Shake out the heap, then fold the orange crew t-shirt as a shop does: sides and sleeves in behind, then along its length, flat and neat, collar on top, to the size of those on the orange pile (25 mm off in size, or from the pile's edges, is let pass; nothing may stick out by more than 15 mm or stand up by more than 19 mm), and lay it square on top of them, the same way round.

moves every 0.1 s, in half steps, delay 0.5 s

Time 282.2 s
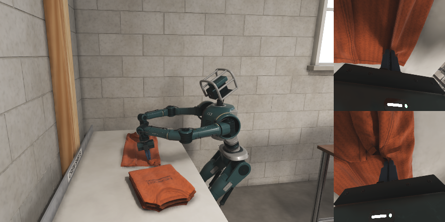C513 R461676708520598501598479506002e507621756 L468677631521598501598479507003e526623601

R500506500502500495500 L497506499499506485500
R500504500502500495500 L496506500498506487500
R500504500 L498506501500504491500
R500504500 L503502501500502496500e494498559
hold
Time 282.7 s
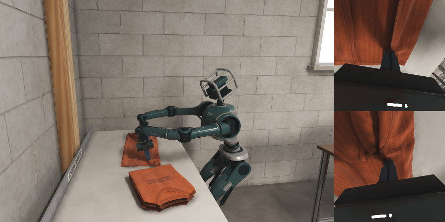C513 R461676708524597501597476506002e506622754 L467677631527596501596473504003e524623607

hold
L499500498500500500500e500498504
L500500500
hold
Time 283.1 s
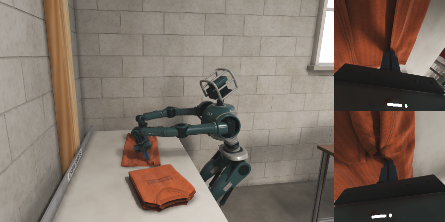C513 R460678708527596501596473506002e506622752 L467678632537593500593463500003e521622624

hold
hold
hold
R500500500500500500522 L500500500500500500525
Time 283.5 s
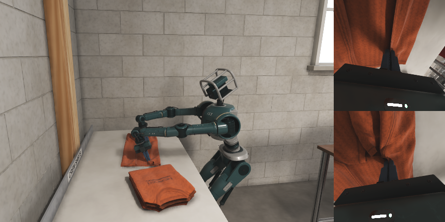C513 R460678707527596502596473506002e506622752 L467679631537593500593463500003e521622627

hold
hold
hold
hold
hold
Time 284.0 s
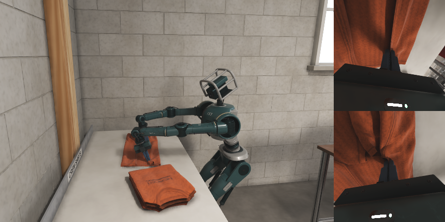C513 R460678708527596502596473506002e506622752 L467678631537593500593463500003e521621628

hold
hold
R486488498500500500503 L500498500500500500503
R476478497
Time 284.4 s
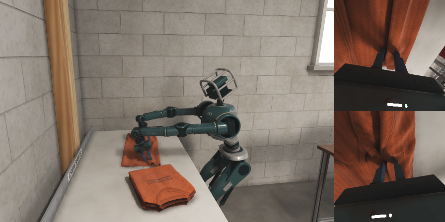C513 R460678708527596502596473506024e506622752 L467678631537593500593463500028e521621628

R480482497
hold
L500500500
hold
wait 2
